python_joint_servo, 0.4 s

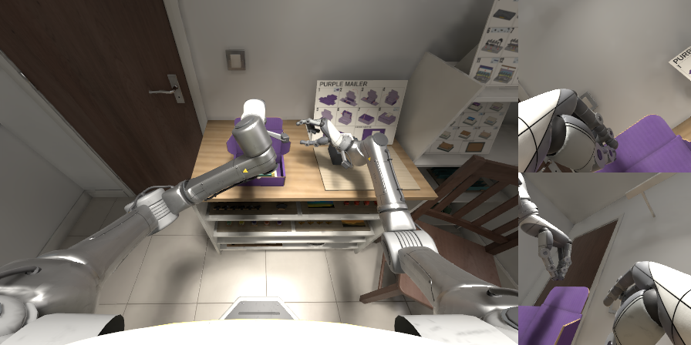R joints 27 25 2 81 119 -56 -66, 718 -165 1011, 34 86 -38, 32 27 91, 41, tips 12 11 134, 16 90 136, 6 47 80, -11 44 71. L joints 45 17 -51 108 -18 -86 64, 691 3 1082, 57 0 -82, -82 -1 -57, 0, tips 18 -45 134, 26 -56 136, 7 -54 135, -11 -55 131. Torso joints 777. Base. Head 0 50. Camera 133 -1 1471, 64 0 -77, 0 -100 0
right.servo_j([0.473, 0.430, 0.038, 1.416, 2.075, -0.984, -1.153])
right.gripper.move(0.041)
right.move_thumb(0.012, 0.011, 0.134)
right.move_index(0.016, 0.090, 0.136)
right.move_middle(0.006, 0.047, 0.080)
right.move_ring(-0.011, 0.044, 0.071)
left.servo_j([0.787, 0.292, -0.885, 1.885, -0.318, -1.506, 1.112])
left.gripper.move(0.000)
left.move_thumb(0.018, -0.045, 0.134)
left.move_index(0.026, -0.056, 0.136)
left.move_middle(0.007, -0.054, 0.135)
left.move_ring(-0.011, -0.055, 0.131)
torso.move(0.777)
base.move(0.000, 0.000, 0.000)
head.move(0.002, 0.871)

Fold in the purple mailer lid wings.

right.servo_j([0.473, 0.430, 0.038, 1.417, 2.075, -0.983, -1.152])
right.move_thumb(0.013, 0.012, 0.134)
right.move_ring(-0.010, 0.044, 0.071)
left.servo_j([0.826, 0.296, -0.858, 1.788, -0.273, -1.417, 1.115])
left.move_thumb(0.018, -0.048, 0.133)
left.move_index(0.025, -0.052, 0.134)
left.move_middle(0.006, -0.053, 0.134)
left.move_ring(-0.011, -0.056, 0.131)
head.move(0.005, 0.870)
